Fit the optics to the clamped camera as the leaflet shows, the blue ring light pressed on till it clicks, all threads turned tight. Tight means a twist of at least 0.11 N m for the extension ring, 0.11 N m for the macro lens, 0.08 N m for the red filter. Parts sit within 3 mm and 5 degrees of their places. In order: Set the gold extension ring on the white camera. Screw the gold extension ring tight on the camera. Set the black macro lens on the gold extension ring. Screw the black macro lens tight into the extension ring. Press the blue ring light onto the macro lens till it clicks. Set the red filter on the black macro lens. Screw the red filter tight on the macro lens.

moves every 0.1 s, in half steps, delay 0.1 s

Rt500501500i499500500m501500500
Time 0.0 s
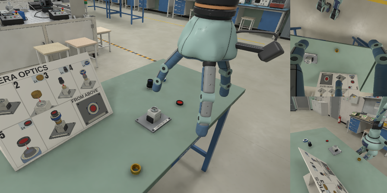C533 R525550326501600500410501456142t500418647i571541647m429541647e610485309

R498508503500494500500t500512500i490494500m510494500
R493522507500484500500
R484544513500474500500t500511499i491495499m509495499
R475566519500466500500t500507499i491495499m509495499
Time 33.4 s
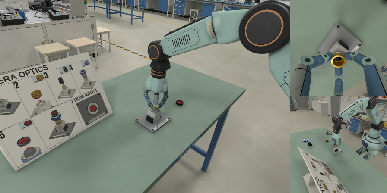C533 R517619415500600500580501440029t500477646i519511646m480512646e568520354

hold
Rt500508497i491495496m508492496
R500500500500498500500t500503499i497498499m503497499
R500500500500494500500t500499500i501501500m499501500
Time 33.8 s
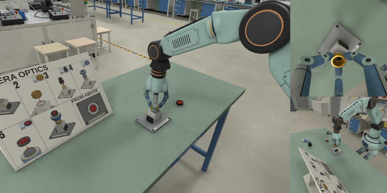C533 R517619415500600500580501439030t500477646i520511646m480512646e568520354

R498500499500482500500t500497500i503502500m497502500
R498500499500470500500t500496500i504502500m496502500
R500500500500448500500m497502500
R500500500500426500500
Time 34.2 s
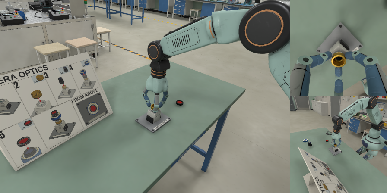C533 R517619415500600500592500460038t500473647i523513646m477514646e568520354

R500500500500408500500t500499500
R500500500502400501500t500499500i501501500m499500500
R500500500502396501500m499500500
R500500500500398500500
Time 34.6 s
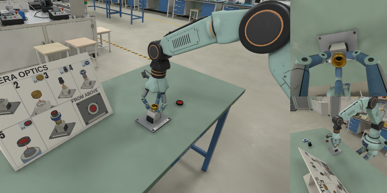C533 R517619415499600500595501531041t500471647i524514646m475514646e568520354

R500500500500398500500i501500500
R500500500500398500500
R500500500500398500500
R500500500500398500500
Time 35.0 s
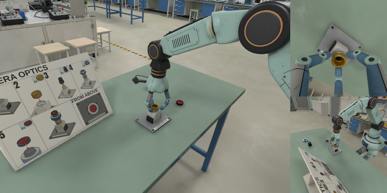C533 R517619415500600499547501588042t500471647i525514646m475514646e568520354

R500500500502396501500
R500500500502396501500
R500500500501398498500
R500500500501398498500
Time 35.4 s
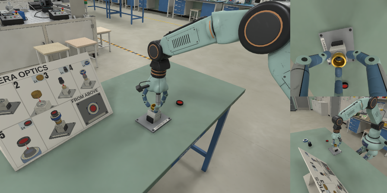C533 R517619415500600499471501596042t500471647i525514646m475514646e568520354

R500500500500398500500
R500500500500398500500
R500500500500396500500
R500500500500402500500
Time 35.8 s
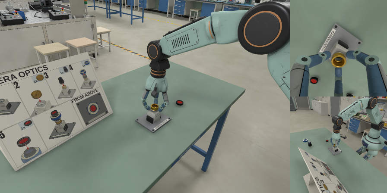C533 R517619415501600499412501548042t500471647i525514646m475514646e568520354

R500500500500442500500
R500502500501478498500
hold
R500500500
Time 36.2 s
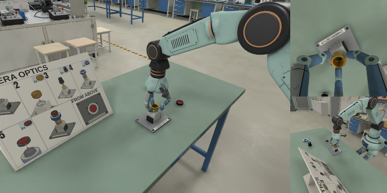C533 R517619415501600500403501523042t500471647i525514646m475514646e567520354

Rt500505500i496498500m504498500
R500500500500504500500
R500500500500506500500t500505500i496498500m504498500
R500500500499516502500t500505500i496498500m504498500
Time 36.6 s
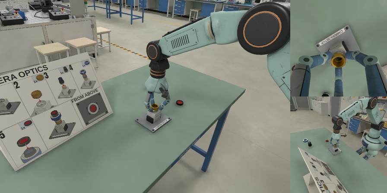C533 R517619415501600500403501525034t500476647i522512646m478513647e567520354

R500500500499530502500t500501500i496498500m501500500
R500500500500554500500i496498500
R500500500500576500500t500504498i496498498m504496498
R500500500500590500500t500509497i492496496m510493496
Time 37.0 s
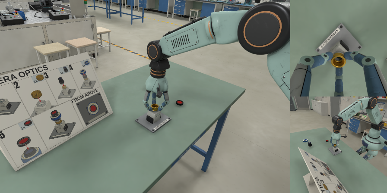C533 R517619415501600499420501560032t500476647i520511647m479513647e568520354

R500500500500598500500t500513495i487493493m515490493
R500500500500604500500m514490493
R500500500500602500500
R500500500499602502500
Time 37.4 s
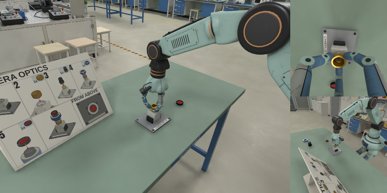C533 R517619415500600500483501598029t500478647i519511646m480513646e568520354

R500500500499602502500i487494494
R502498501500604500500
R500498500500600500500
R501500498500588500500
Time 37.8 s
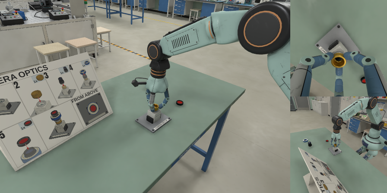C533 R517619415500600500556500583029t500478647i519511646m480513646e568520354

R501500498499574502500
R501498498499568502500i486495494m512489494
R500498500500566500500
R500498500500568500500i484497494m510487494
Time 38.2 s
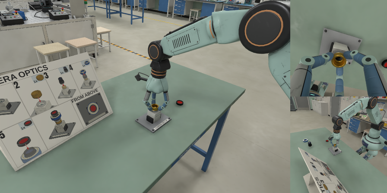C533 R517619415499600500590501543029t500478647i521509646m482514646e568520354

R500498500500564500500
R500500500500548500500i483499493m509487494
R500500500500486500500
Ri481502494m508484494
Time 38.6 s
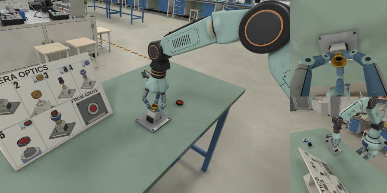C533 R517619415499600500598501521029t500478647i521509646m482514646e568520354

hold
Ri485497494
hold
Rt500507497i491497496m508492496
R501498496t500502499i498499499m502498499
R501494496500496500500t500498500i501501500m499501500
R499482497500488500500t500497500i502502500m496501500
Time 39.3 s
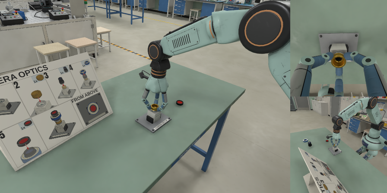C533 R517619415499600500596501527031t500477647i520512646m480514646e568520354

R502470501500478500500t500493500i504504500m494503500
R508462510499470497500t500487500i512506500m488506500
R515464517499466497500t500489500i510505500m491504500
R515476520500472500500t500494500
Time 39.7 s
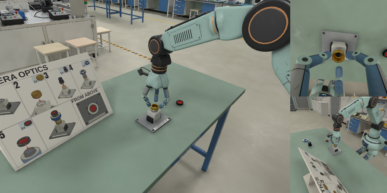C533 R518612416500600500590500544049t500467647i527516647m472517647e570518353

R511490515500482500500
R506498509
R502500504500498500500
hold
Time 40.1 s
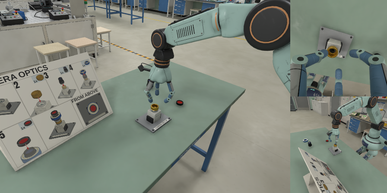C533 R520610419500600500584500554057t500464647i531519646m468519647e570518354

hold
B501499500
B507497500
B518492500
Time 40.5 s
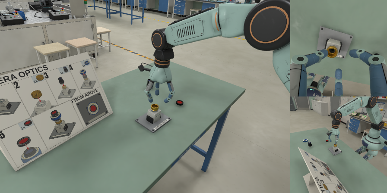C533 R520610420500600500584500554057t500464647i532519646m468519647e570518355

B530487500
B540483500
B548479500
B554476500
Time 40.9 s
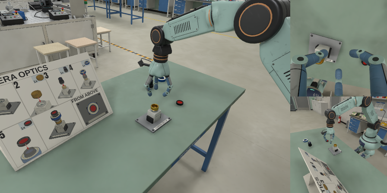C533 R519610437500600500584500554057t500464647i532519646m468519647e570518373

R501502503 B557475500
B559475500
B558475500
B554476500
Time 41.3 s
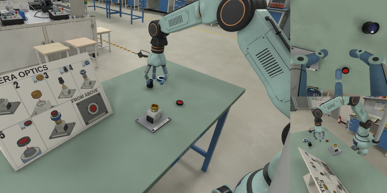C533 R518610466500600500584500554057t500464647i532519646m468519647e568518401

B549478500
B543481500
B534485500
B523490500
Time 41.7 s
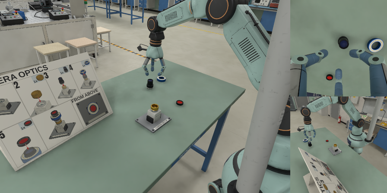C533 R517610487500600499584500554057t500464647i532519646m468519647e567518421

B512495500
hold
hold
hold
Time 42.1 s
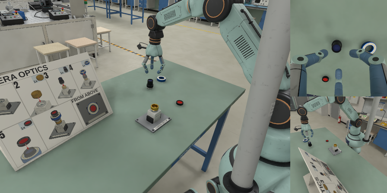C533 R517610490500600500584500554057t500464647i532519646m468519647e567518425

hold
hold
R497508501500490500500
R497518501500478500500
